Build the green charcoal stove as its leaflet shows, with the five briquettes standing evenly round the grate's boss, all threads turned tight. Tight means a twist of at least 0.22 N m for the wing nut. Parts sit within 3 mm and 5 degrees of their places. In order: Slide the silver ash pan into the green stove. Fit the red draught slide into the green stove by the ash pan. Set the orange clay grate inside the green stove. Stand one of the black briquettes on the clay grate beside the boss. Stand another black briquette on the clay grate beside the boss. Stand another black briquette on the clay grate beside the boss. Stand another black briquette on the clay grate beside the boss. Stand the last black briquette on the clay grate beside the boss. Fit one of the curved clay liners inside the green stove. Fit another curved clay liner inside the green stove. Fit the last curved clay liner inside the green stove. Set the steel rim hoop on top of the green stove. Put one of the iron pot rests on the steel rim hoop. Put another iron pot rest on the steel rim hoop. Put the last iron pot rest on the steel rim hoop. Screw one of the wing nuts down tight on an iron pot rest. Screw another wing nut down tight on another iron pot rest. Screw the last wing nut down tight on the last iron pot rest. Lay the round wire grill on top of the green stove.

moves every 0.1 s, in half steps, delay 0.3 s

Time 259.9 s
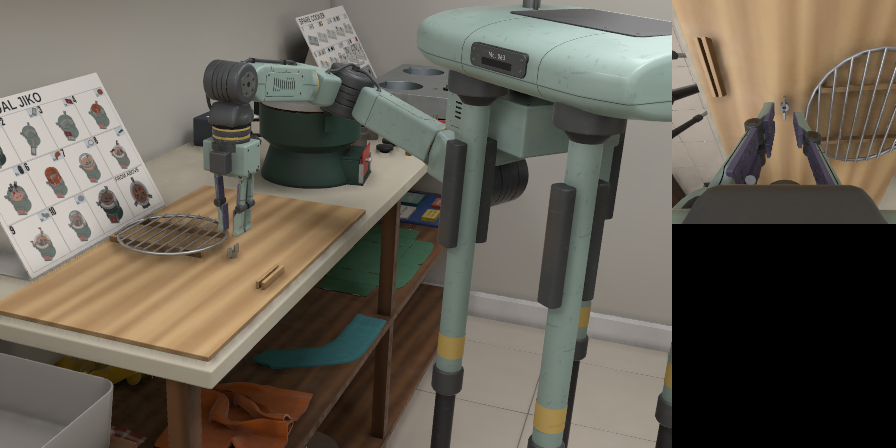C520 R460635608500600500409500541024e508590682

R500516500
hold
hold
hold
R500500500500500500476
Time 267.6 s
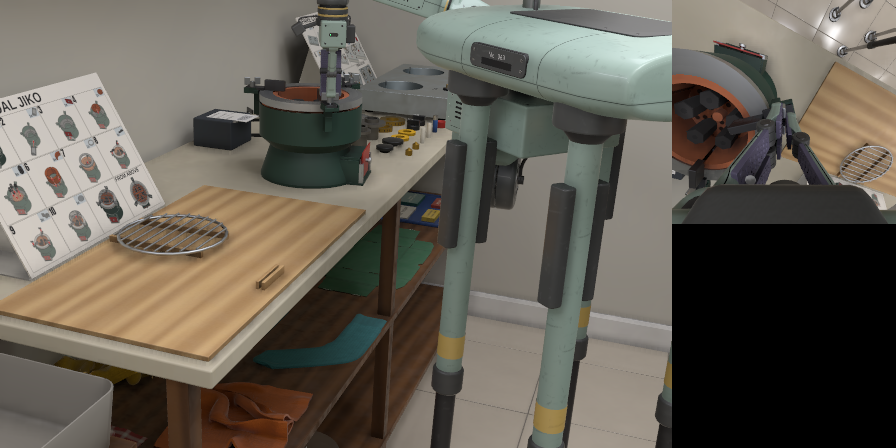C520 R501594711500600500507500400003e584561694

R501492502
R500480500
R499480498500474500500
R500490500500428500500
R501498502500396500500
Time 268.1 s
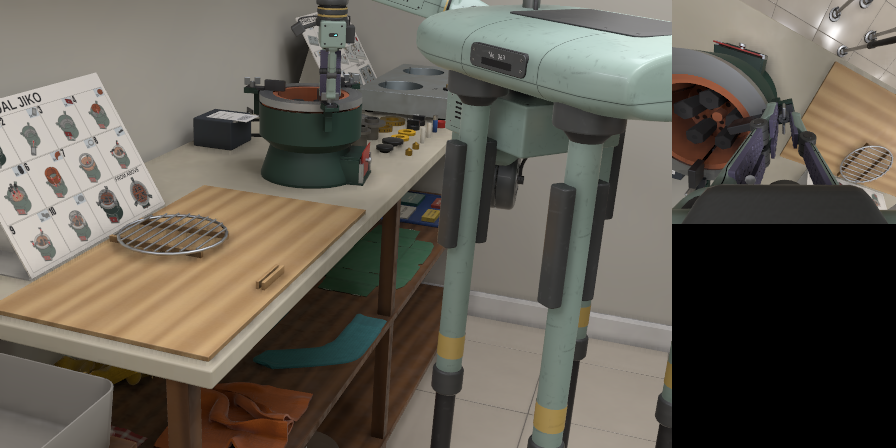C520 R501593711500600500507500400015e584560694

R500500500500384500500e486540526
R499500498500384500500
R500500500500386500500e489526515
R498502501500386500500e495510506
R500502500500384500500e498500501
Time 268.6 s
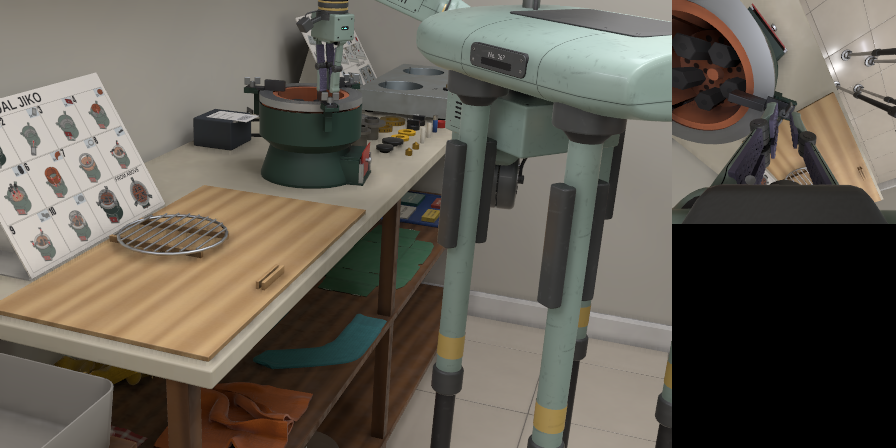C520 R501590711500600500577500436015e581570700

R500500500500382500500e500498500
R500500500502386499500e499498498
R500500500502386499500e497500499
R500500500500386500500e500500500
R500500500500384500500e500498500
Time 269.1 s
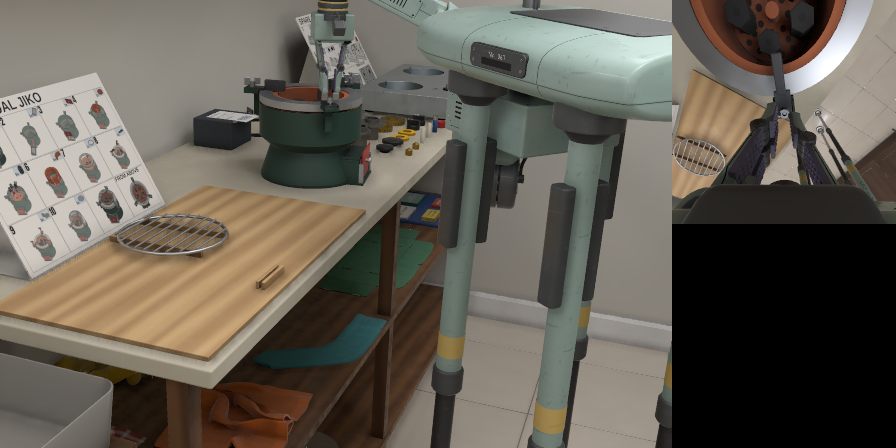C520 R500591711500600500587500549015e580571701

R500500500500384500500e500500500
R500506500500412500500e501502502
R500516500500456500500
R500516500
R501508502
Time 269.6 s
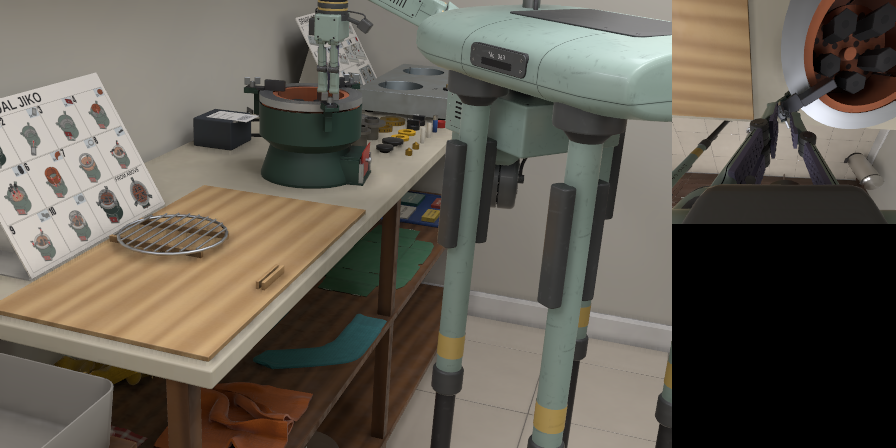C520 R500591711500600500510500599015e580571701

hold
hold
hold
R500500500500548500485e508482490
R500500500500598500500
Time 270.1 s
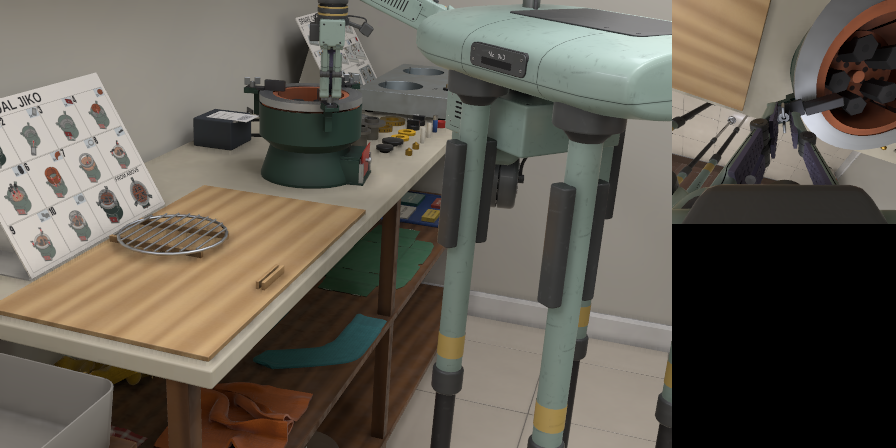C520 R501593711500600500500500600015e581573701

R499500498500616500500e515458475
R500500500500618500500
R500500500500618500500e507478485
R500498500500616500500e501498497
R500498500500614500500e500502500
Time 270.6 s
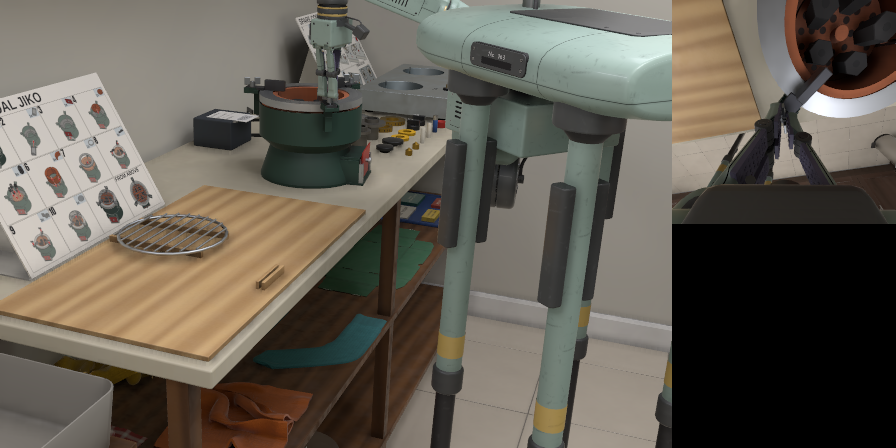C520 R501594711500600500571500570004e584565697

R500498500500616500500e498502501
R500498500500614500500e500500500
R499498498500614500500e501496497
R499498498500616500500e500502500
R499498498500618500500
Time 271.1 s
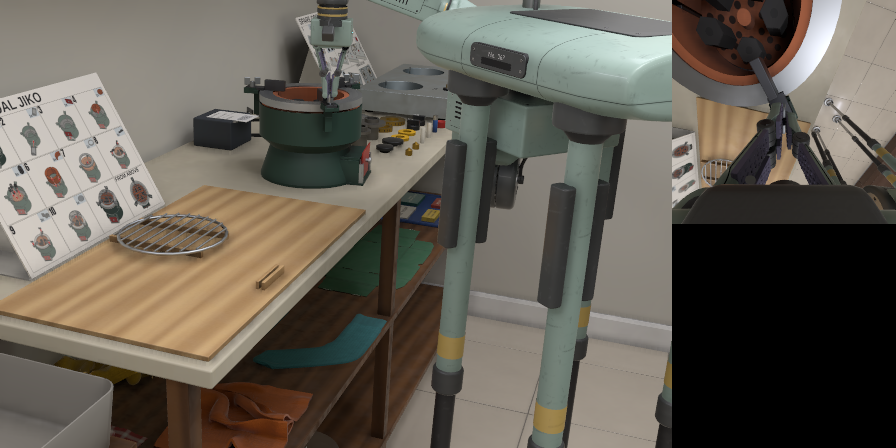C520 R501594711500600500595500469003e584564696

R500498500500618500500
R500498500500608500500e506470481
R500498500502566499500
R499498498502522499500
R499498498500504500500
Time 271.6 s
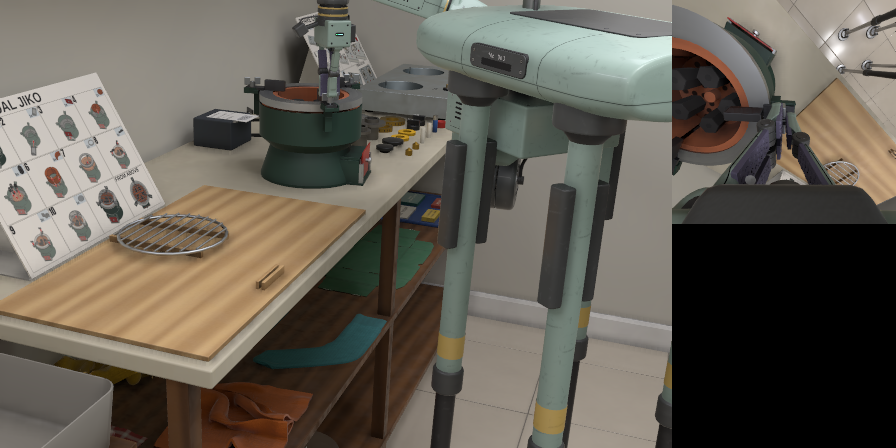C520 R501594711500600499517499401003e585560693

hold
R500498500500500500514
hold
hold
hold
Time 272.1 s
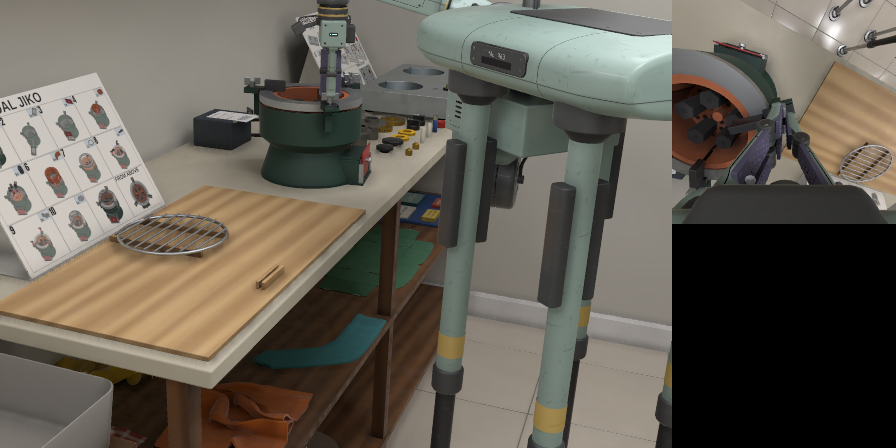C520 R501593711500600500507500400006e585559693

R500500500
R500490500
R500482500500492500500e492506506
R500486500500452500500e490522517
R500496500500410500500e488536525
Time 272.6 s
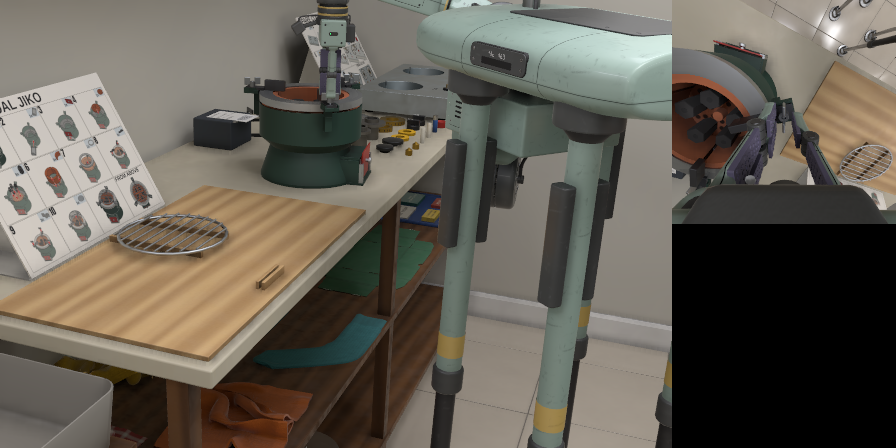C520 R501593711500600500507500400020e585559693

R500502500500392500500
R500502500500390500500
R500500500500388500500e484534523
R500500500502388499500e487520513
R499500498502388499500e493508505
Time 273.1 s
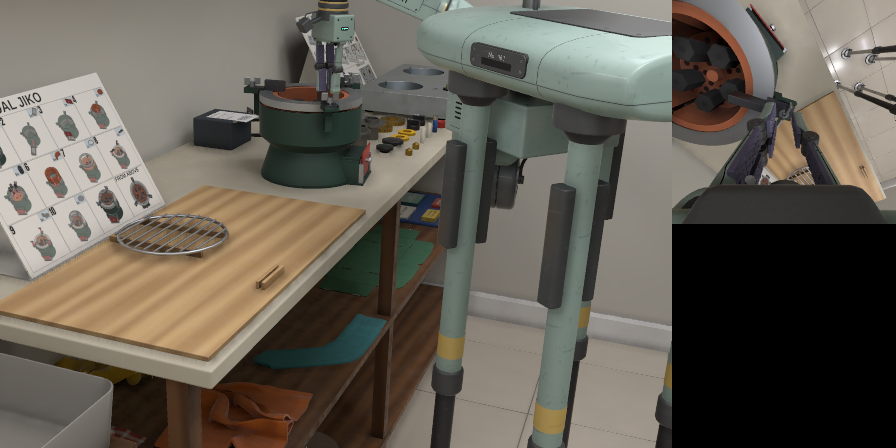C520 R501591711500600500575500434020e582568699

R500500500499386498500e497502499
R500500500499386498500e499498498
R500500500500388500500e500498500
R500500500500390500500e500500500
R500500500500386500500e500500500
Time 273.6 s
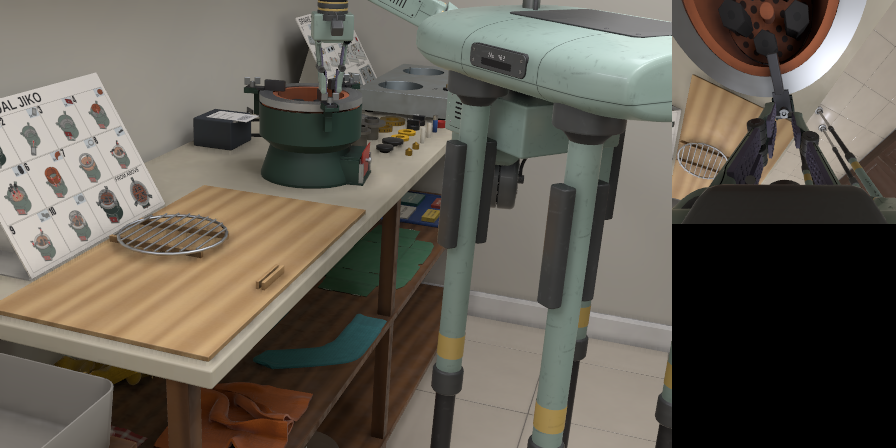C520 R501591711500600500594500534020e580571701

R500500500500386500500e500500500
R500500500500386500500e500500500
R500500500500388500500e500500500
R500500500500388500500e500498500
R500500500500386500500e500498500
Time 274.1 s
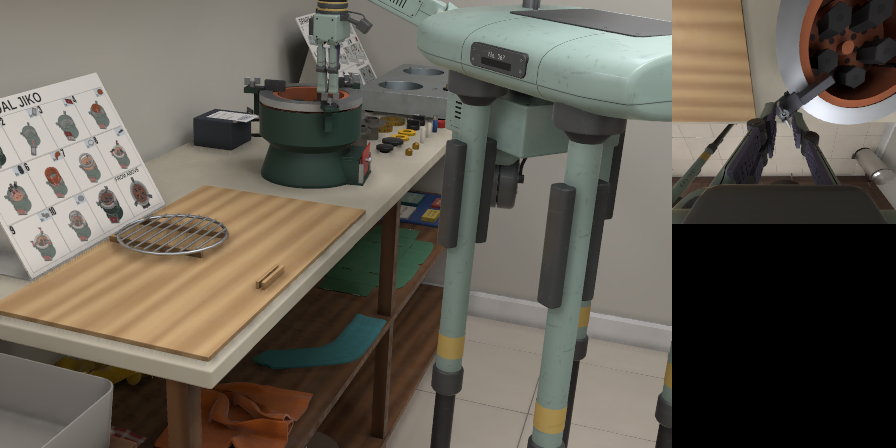C520 R501591711500600500516500599020e580571701

R500500500500390500500e500500500
R500500500500388500500e500500500
R500500500500388500500e500500500
R500500500500386500500e500500500
R500500500500386500500e500500500
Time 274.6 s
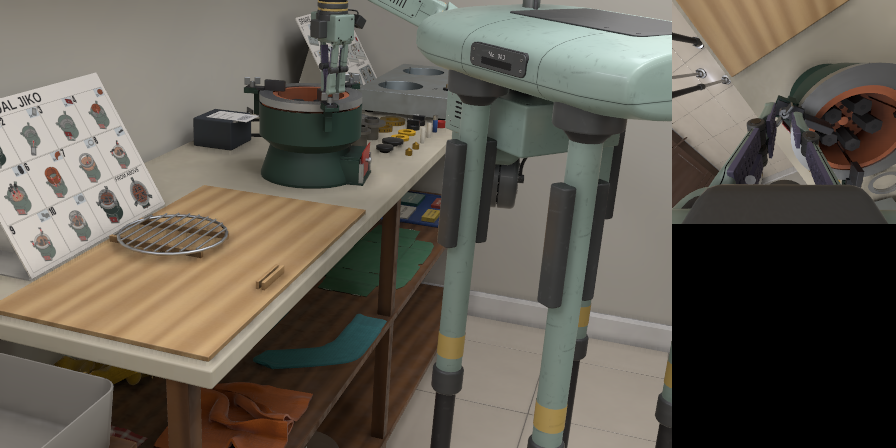C520 R501591711500600500422500562020e580571701

R500500500500388500500e500498500
R500500500500386500500e500498500
R500500500500388500500e500500500
R500500500500390500500e499500498
R500500500500386500500e502500499
